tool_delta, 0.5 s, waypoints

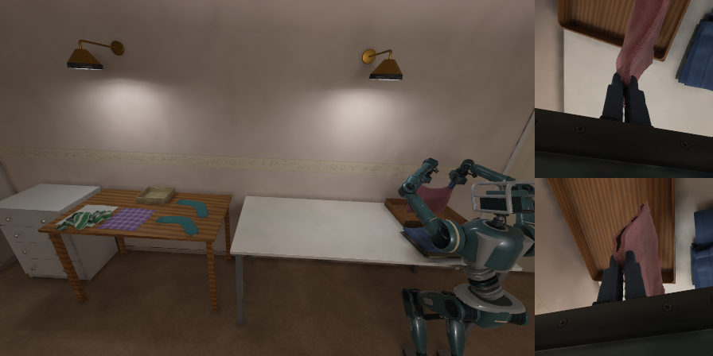R 1372 663 1456, 2 95 30, -4 30 -95, 5. L 1137 668 1468, 2 96 29, -3 29 -96, 5. Base. Camera 1790, 1 40 92, 100 -3 0

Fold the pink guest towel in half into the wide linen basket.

R500500500501500500495 L500500500501500500495 B501498500
